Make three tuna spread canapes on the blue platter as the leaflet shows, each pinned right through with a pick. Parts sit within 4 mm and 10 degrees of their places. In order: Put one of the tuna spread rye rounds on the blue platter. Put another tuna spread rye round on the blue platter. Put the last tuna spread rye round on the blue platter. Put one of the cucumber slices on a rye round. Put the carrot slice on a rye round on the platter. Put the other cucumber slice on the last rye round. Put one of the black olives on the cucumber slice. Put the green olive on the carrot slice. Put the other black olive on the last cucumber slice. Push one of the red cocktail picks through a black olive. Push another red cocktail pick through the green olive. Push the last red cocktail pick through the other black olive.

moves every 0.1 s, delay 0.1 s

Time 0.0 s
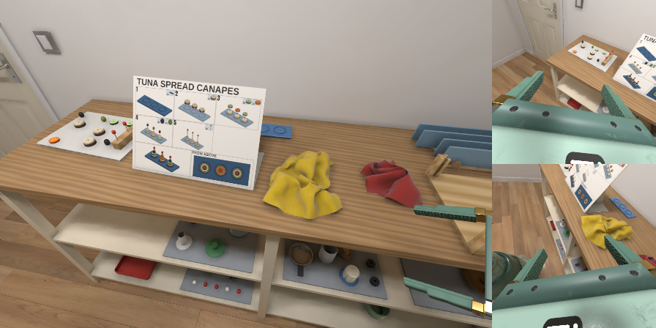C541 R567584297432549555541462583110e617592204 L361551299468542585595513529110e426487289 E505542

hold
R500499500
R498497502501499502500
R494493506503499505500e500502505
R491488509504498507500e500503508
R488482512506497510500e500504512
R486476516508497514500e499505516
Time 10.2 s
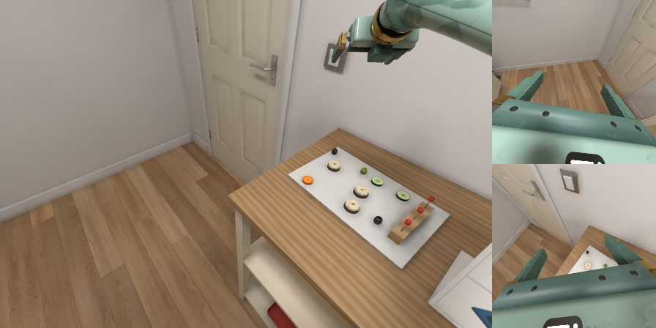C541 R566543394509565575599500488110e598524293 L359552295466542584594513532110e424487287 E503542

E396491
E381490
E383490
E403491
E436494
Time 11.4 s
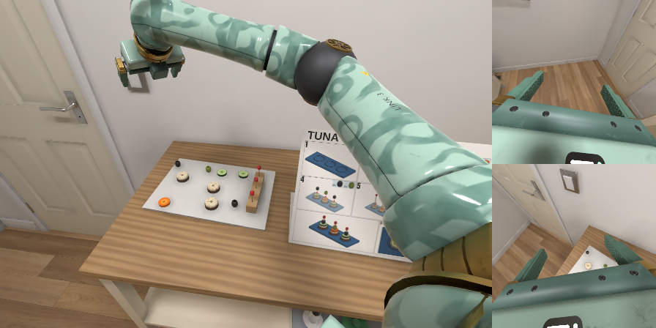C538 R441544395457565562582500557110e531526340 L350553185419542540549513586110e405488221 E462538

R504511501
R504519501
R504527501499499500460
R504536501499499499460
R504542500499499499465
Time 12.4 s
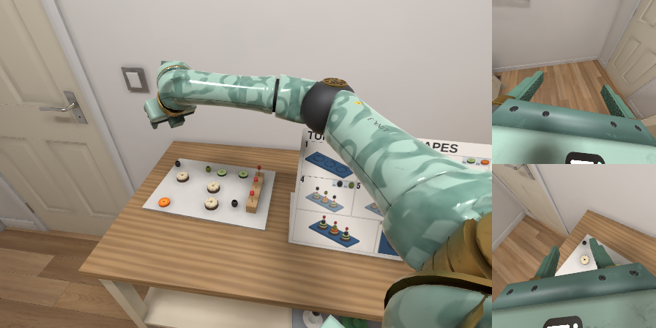C538 R444578396457569559581500559058e537542343 L350553185419543540549513586110e405488221 E462538

R503547499498499499500
R502545499499498499500
R502543500499498499500
R502537500499499499500
R502529499
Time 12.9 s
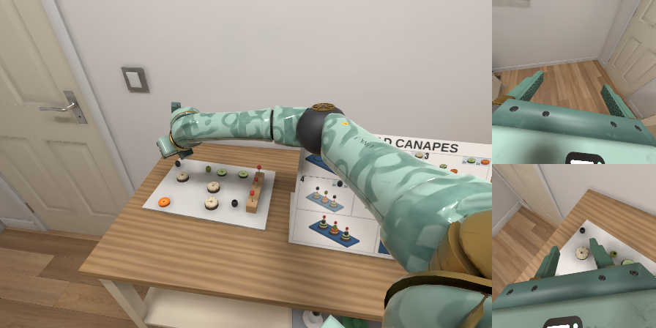C538 R445604396457571556579500561058e536552342 L350553184419543540549513586110e405488221 E462538

R501519499
R501512499
R501506500
hold
hold
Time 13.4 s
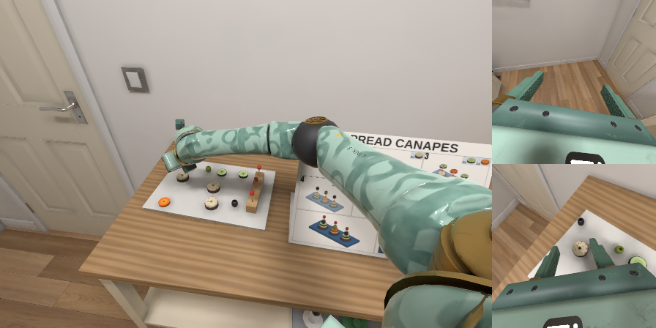C538 R445614396457572555579500561058e535557341 L350553184419542540549513586110e405488221 E462538

hold
hold
hold
R500498500
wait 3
R500504504
R499509508
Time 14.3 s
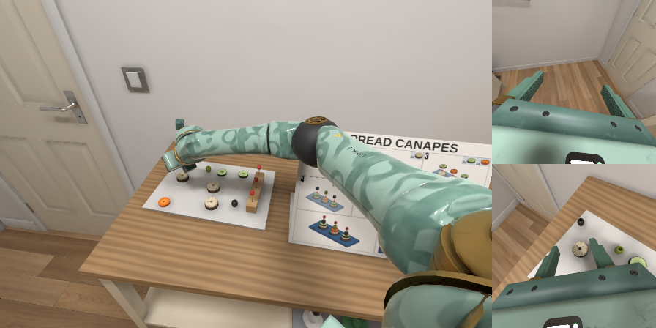C538 R445614396457572555579500561058e535557341 L350553184419542540549513586110e405488221 E462538

R498516508
R499520506
R500521504
R500519501
R500515500500500500500
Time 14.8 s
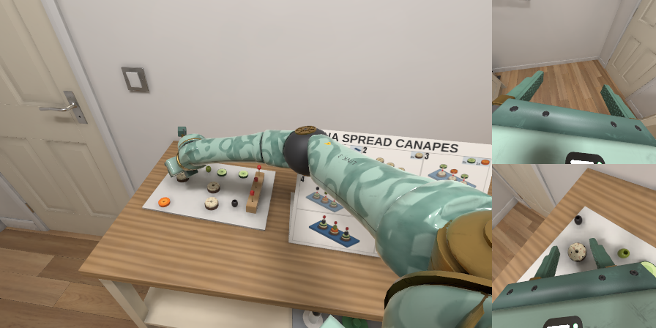C538 R445623400458572555579500561058e530562339 L350553184419543540549513586110e405488221 E462538

R500511500
R501506500
R501503499
hold
hold
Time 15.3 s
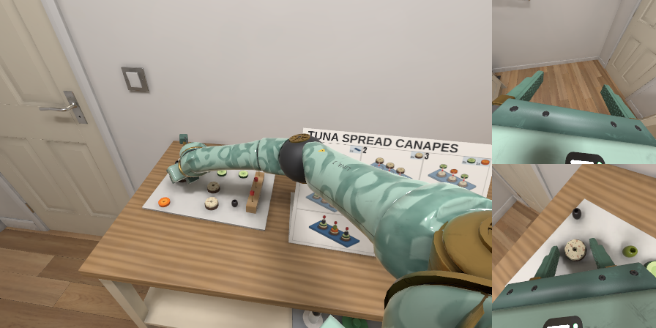C538 R445628400458572555579500561058e529564338 L350553184419543540549513586110e405488221 E462538

R500500500500500500478
hold
hold
hold
R500498499
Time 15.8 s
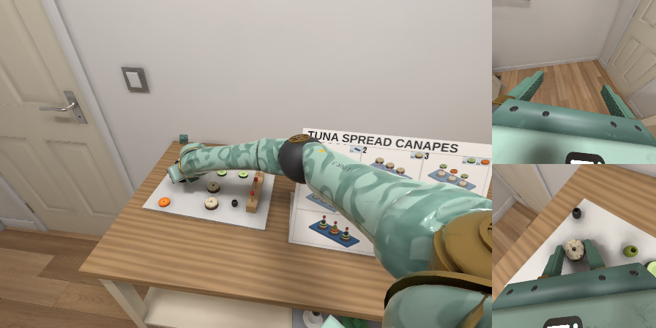C538 R445628400458572555579500561040e528565338 L350553184419542540549513586110e405488221 E462538

R500493499500500500495
R500487500
R501479501
R501471501
R502463501
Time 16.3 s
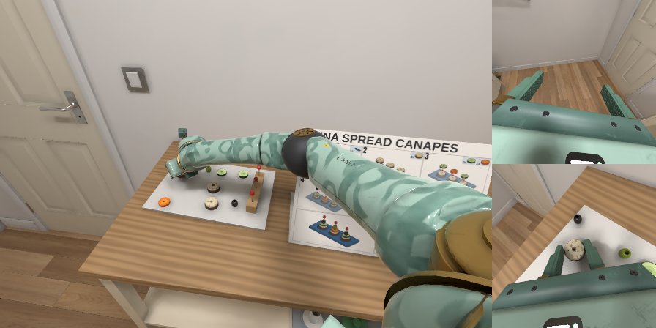C538 R445621400458572555579500561039e530562339 L350553184419542540549513586110e405488221 E462538

R503456502
R504452503e510473506
R505451505500499500500
R508451507
R511452510499499500500
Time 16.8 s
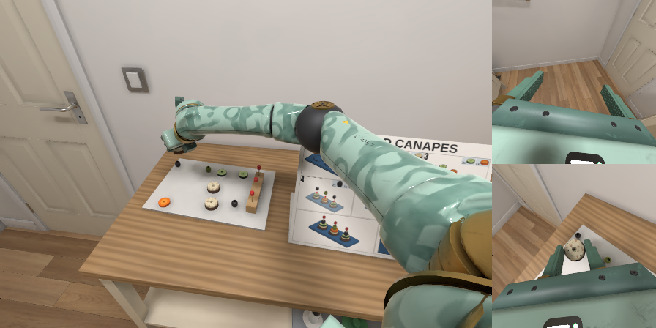C537 R447597402457572555579500562039e535550342 L350553185419542540549513586110e405488221 E462538

R514454514
R517457516
R522465520
R525473523
R525485522500499500500
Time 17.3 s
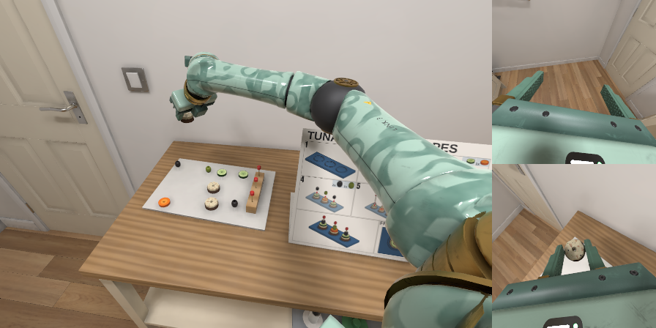C537 R456575410456572554578500563039e541540344 L350553185419542540549513586110e405488221 E462538

R521494519
R515500514
R510502509
R505501504
R502500501
